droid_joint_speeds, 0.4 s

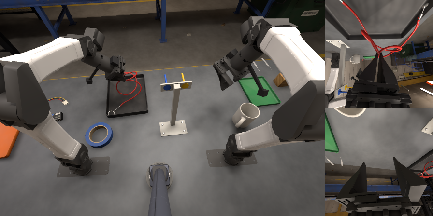R joints -4 -11 104 71 80 -34, 311 -309 167, 29 16 -94, -53 85 -2, 75. L joints 13 5 103 49 53 -73, 408 145 126, 15 -66 -74, 98 0 20, 6. Camera -90 -4 632, 55 -3 -84, -6 -100 0

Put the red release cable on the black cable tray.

[0.00, 0.00, 0.00, 0.00, 0.00, 0.00, 0.00, 0.06, 0.15, 0.26, -0.31, 0.04, 0.15, 1.00]
